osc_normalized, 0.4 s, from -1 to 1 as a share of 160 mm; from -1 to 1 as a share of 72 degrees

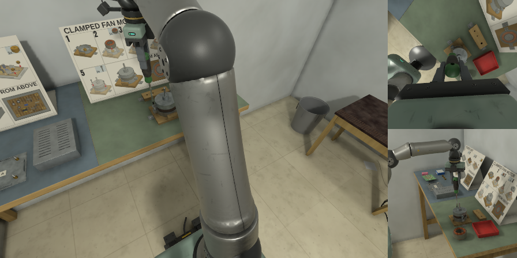R 572 -27 237, 0 0 -100, 84 -55 0, 32. Base. Camera 2 112 540, 59 -33 -74, -48 -87 0

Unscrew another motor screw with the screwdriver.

[-0.003, -0.004, -0.046, 0.000, 0.000, 0.096, 0.56, 0.000, 0.000, 0.000]
